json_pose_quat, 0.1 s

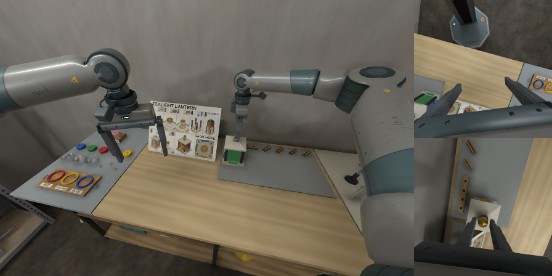R 675 -287 187, 0 0 -100, -94 33 0, 39. L 509 116 282, 0 0 -100, 0 100 0, 128. Base. Camera 141 -19 613, 77 -16 -62, -21 -98 0
{"right": {"position": [0.675, -0.287, 0.187], "rotation": [0.002, 0.579, -0.816, 0.000], "gripper": 0.039}, "left": {"position": [0.509, 0.116, 0.282], "rotation": [0.001, 0.000, -1.000, -0.001], "gripper": 0.128}, "base": [0.000, 0.000, 0.000]}

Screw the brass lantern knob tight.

{"right": {"position": [0.676, -0.287, 0.186], "rotation": [0.002, 0.782, -0.623, 0.000]}, "left": {"position": [0.510, 0.116, 0.281]}}
